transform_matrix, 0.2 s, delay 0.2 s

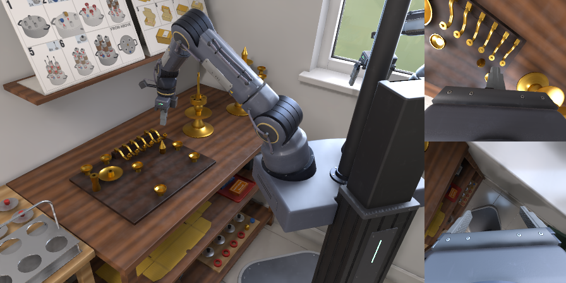R 307 -271 304, 25 -5 -97, -17 -99 0, 110. L 476 475 127, 5 12 -99, 91 -41 0, 0. Base. Camera -704 604 799, 81 -23 -54, -25 -97 3
right matrix: 0.951 -0.172 0.255 0.307 -0.166 -0.985 -0.046 -0.271 0.259 0.002 -0.966 0.304; gripper: 0.110
left matrix: 0.410 0.911 0.048 0.476 0.903 -0.413 0.116 0.475 0.125 -0.004 -0.992 0.127; gripper: 0.000
base: 0.000 0.000 0.000

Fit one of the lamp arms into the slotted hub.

right matrix: 0.951 -0.172 0.255 0.307 -0.166 -0.985 -0.046 -0.271 0.259 0.001 -0.966 0.304
left matrix: 0.577 0.810 0.108 0.477 0.790 -0.587 0.177 0.484 0.207 -0.017 -0.978 0.115; gripper: 0.024
